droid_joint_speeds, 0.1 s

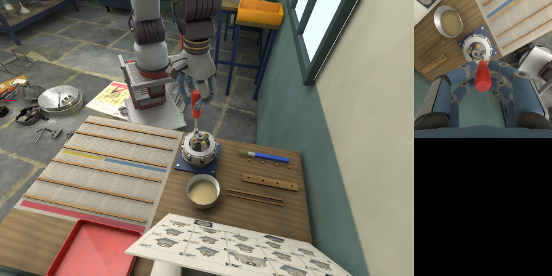R joints 0 18 98 0 63 156, 815 5 256, 1 1 -100, -91 -41 -1, 18, tips 18 -18 146, 18 17 146, -18 17 147, -18 -18 146. Torso joints 391. Camera 1223 -175 626, -56 31 -77, 43 90 5

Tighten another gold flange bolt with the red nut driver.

[0.00, 0.01, -0.01, 0.01, 0.02, -2.13, 0.85, 0.000, 0.000, 0.000, 0.000, 0.000, 0.000, 0.000, 0.000, 0.000, 0.000, 0.000, 0.000, 0.000]
